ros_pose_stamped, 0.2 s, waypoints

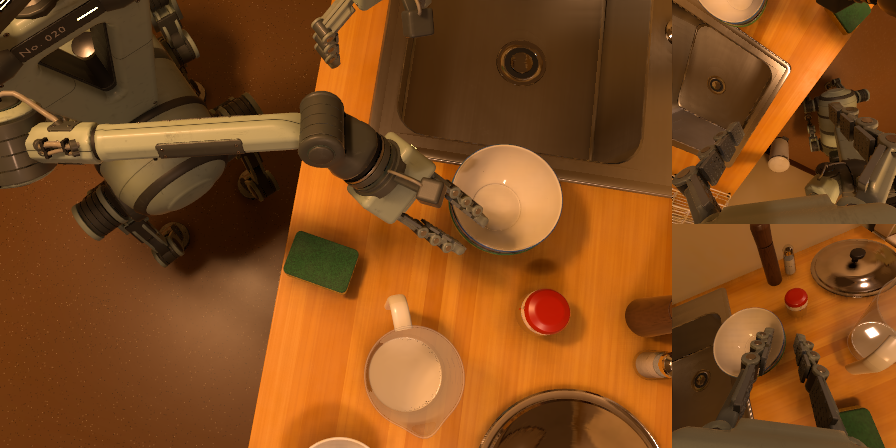R 696 276 1058, 62 39 -67, 25 -92 -31, 32. L 460 312 1159, 0 0 -100, 0 -100 0, 116. Camera 742 66 1839, -18 11 -98, 58 81 -1
right_pose: {position: {x: 0.6957, y: 0.2759, z: 1.0581}, orientation: {x: -0.913, y: -0.060, z: -0.355, w: 0.193}}
right_gripper: {position: 0.0320}
left_pose: {position: {x: 0.4597, y: 0.3120, z: 1.1590}, orientation: {x: -1.000, y: 0.000, z: 0.000, w: 0.001}}
left_gripper: {position: 0.1160}

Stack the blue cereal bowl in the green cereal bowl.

right_pose: {position: {x: 0.6905, y: 0.2669, z: 1.0916}, orientation: {x: -0.913, y: -0.059, z: -0.354, w: 0.193}}
